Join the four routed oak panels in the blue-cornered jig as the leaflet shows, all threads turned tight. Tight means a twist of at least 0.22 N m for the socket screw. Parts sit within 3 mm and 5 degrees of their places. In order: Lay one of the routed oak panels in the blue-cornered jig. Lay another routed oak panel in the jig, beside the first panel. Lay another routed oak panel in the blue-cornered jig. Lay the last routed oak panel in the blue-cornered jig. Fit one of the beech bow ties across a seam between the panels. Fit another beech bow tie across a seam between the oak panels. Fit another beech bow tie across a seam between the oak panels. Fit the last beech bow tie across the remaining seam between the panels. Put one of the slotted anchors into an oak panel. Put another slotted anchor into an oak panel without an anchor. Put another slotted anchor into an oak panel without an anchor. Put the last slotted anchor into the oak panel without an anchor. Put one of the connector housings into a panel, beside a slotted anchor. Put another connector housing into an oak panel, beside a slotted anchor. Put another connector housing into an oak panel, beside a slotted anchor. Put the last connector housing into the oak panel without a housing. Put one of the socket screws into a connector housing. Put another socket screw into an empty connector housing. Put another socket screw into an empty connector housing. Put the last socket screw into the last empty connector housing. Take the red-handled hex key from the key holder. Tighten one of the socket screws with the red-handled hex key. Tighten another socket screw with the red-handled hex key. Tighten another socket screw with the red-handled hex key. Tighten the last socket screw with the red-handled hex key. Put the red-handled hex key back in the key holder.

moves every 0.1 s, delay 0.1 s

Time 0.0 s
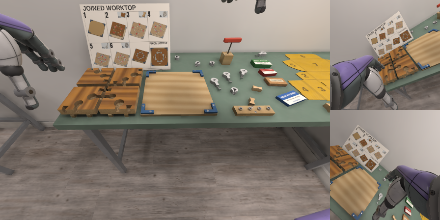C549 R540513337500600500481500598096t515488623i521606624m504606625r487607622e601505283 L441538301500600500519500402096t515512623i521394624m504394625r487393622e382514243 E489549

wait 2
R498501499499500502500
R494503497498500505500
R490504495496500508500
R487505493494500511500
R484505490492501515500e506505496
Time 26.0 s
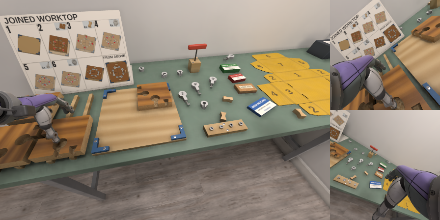C549 R594525291500600500498500600096t515488623i521606624m504606625r487607622e624522215 L422580306499600500517500401092t515507624i523400625m506399625r490460566e375533225 E489549

L500511500
L500511500
L500509500e500500500
L500505500e499497499
hold
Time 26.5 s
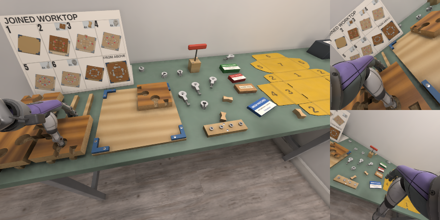C549 R594525291500600500498500600096t515488623i521606624m504606625r487607622e624522215 L422586306499600500517500401092t515507624i523400625m506399625r490460566e376534225 E489549

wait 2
Lt500496500i500503500m500502500
Lt500494500i500505500m500505500
Lt500494500i500505500
Lt500495500i500505500m500505500
Lt500494500i500505500m500505500
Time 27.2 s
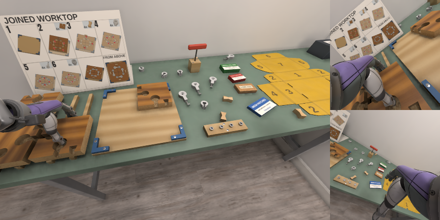C549 R594525291500600500498500600096t515488623i521606624m504606625r487607622e624522215 L422586306500600500517500401082t515501624i523405625m506404625r490460566e376533225 E489549

Lt500494500i500505500m500505500
Lt500499500i500499500m500505500
Lt500490501i500504501
Lt501472499i499514501m500512499r500500497
Lt503456493i499523499m500520497
Lt503452491i499524499m500522496r500500497
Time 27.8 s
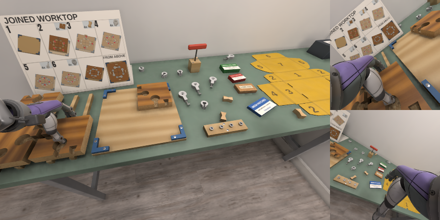C549 R594525291500600500498500600096t515488623i521606624m504606625r487607622e624522215 L422586306500600500517500401074t515497624i523408626m506408625r490459564e376533225 E489549

Li499525498m500523496r500500497
hold
Lr500500497
Lr500499497
hold
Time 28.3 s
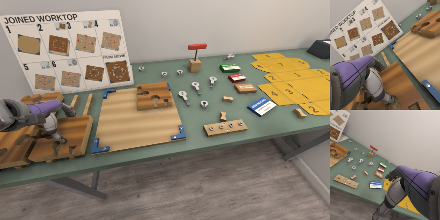C549 R594525291500600500498500600096t515488623i521606624m504606625r487607622e624522215 L422586306500600500517500401073t515496625i524408625m507408625r490459560e376533225 E489549

Lt504453490r500499497
L500499500
L500492500
L500483500r500499499
L502475500501501500500
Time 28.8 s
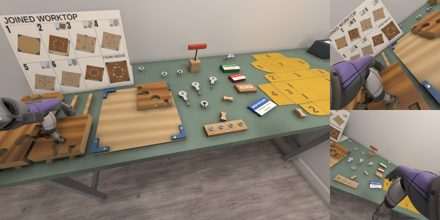C549 R594525291500600500498500600096t515488623i521606624m504606625r487607622e624522215 L422584306500600500517500401073t515496625i524408625m507408625r490458556e376533225 E489549

L507470501500504500500
L521479503500512500500
L537490505500521500500
L551497506499529500500
L559498507500534500500e510499537
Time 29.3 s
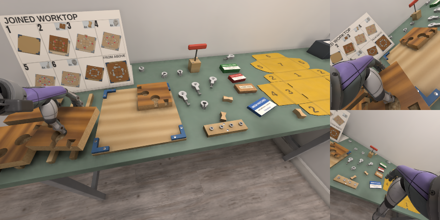C549 R594525291500600500498500600096t515488623i521606624m504606625r487607622e624522215 L433574307499600500494500400073t515496625i524408625m507408625r490457556e376531229 E489549

L562498507500535500500e513499542
L564498507500536500500e518499547
L564498507500536500500e524501549
L563497507500536500500t505454490e529500549
L564498507499537500500e536502551
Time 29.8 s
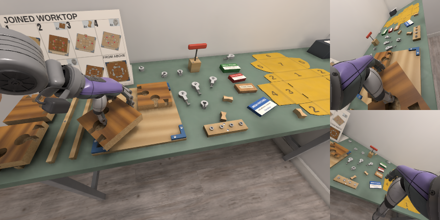C549 R594525291500600500498500600096t515488623i521606624m504606625r487607622e624522215 L468573311499600501432500427073t515496625i524408625m507408625r490457556e385531253 E489549

L561498507500535500500e539503547
L555498506500532499500e541503541
L546500505500526499500e537504532
L531510504500517500500
L517521502500510500500
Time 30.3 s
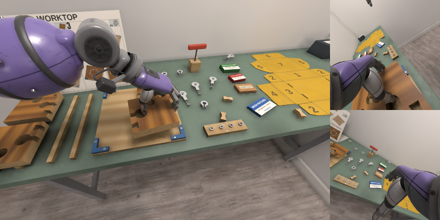C549 R594525291500600500498500600096t515488623i521606624m504606625r487607622e624522215 L497573314500600500403500476073t517496625i524408625m507408625r490457556e406533277 E489549

L506524501501505500500
L501520500
L500511499
hold
Lt502454490
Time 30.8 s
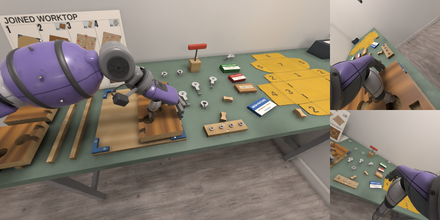C549 R594525291500600500498500600096t515488623i521606624m504606625r487607622e624522215 L500583314499600501402500482073t517496625i524408625m507408625r490457556e410539279 E489549

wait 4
L499499503
L498501506500501501500
L499503505
L500505503
L500506501
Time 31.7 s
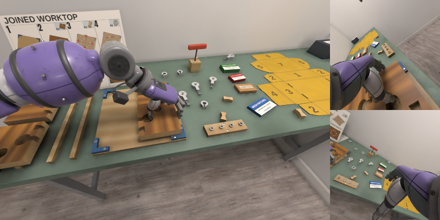C549 R594525291500600500498500600096t515488623i521606624m504606625r487607622e624522215 L500584316499600501401499483073t517496625i524408625m507408625r490457556e411539279 E489549

L500506500
L500504500
Lt501454491i498525499
hold
hold
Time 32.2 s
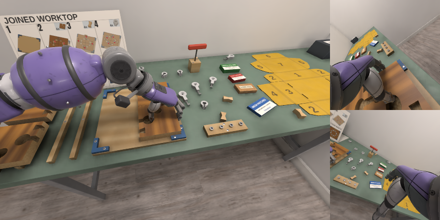C549 R594525291500600500498500600096t515488623i521606624m504606625r487607622e624522215 L500587316499600501401499483073t516496625i524408625m507408625r490457556e411541279 E489549

L500500500t500476498i499513500m500512499
L500501500t501500500i500499500m500500501
Lt501501500m500499500
Lt501501500i500498500m500498500
L500500500t500501500i500498500m500498500
Lt500501500i500497500m500497500
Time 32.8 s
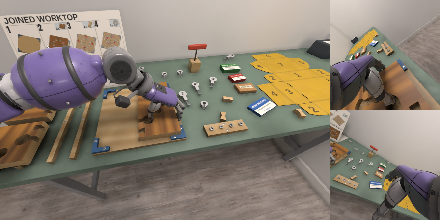C549 R594525291500600500498500600096t515488623i521606624m504606625r487607622e624522215 L500587316499600501401499483079t516500624i524406625m507406626r490457556e411541279 E489549

Lt500509500i500492500m500492500r500501504
L500499500t499510500i500492500m500491500r500502506
L500498500t499506500m500495500r500502507
L500496500i499501500r500501505
L500490500r500500504
L498484500500499500500m500501500e498489500
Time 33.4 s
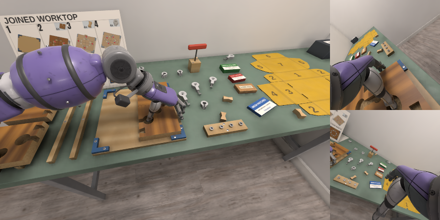C549 R594525291500600500498500600096t515488623i521606624m504606625r487607622e624522215 L500586316499600501401499483096t515509624i524397625m507397626r490460563e411541279 E489549

L491481501500494500500e490486495
L482482502500487500500e482487489
L470488503500478499500e475489482
L461495503500472500500
L455499503500468500500
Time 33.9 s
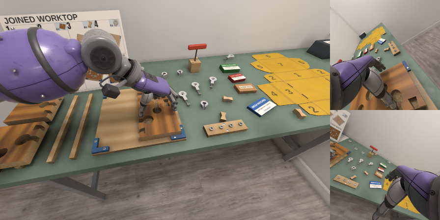C549 R594525291500600500498500600096t515488623i521606624m504606625r487607622e624522215 L492577317499600501407499464095t515508624i523399625m507398626r490459566e404534275 E489549

L452499504500465500500
L452498504499465500500
L452498505499465500500
L451499505500465500500
L451499504500465500500e486496478
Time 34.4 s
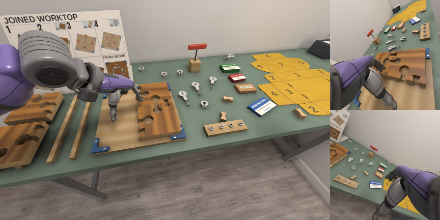C549 R594525291500600500498500600096t515488623i521606624m504606625r487607622e624522215 L466576319499600500446499416095t515508624i523399625m507398626r490459566e389532260 E489549

L451499504500464500500e489495481
L453499504500465500500e492497485
L452499505500465501500
L451499505500465501500
L452498504500465500500
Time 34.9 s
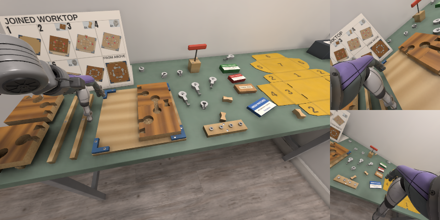C549 R594526291500600500498500600096t515488623i521606624m504606625r487607622e624522215 L440576322500600500510500401095t515508624i523399625m507398626r490459566e383531250 E489549

L452499504500464500500
L452499505500464500500e499497499
L451499505500465501500e502496504
L452499504499466501500e503498506
L452498505499465500500e504499508
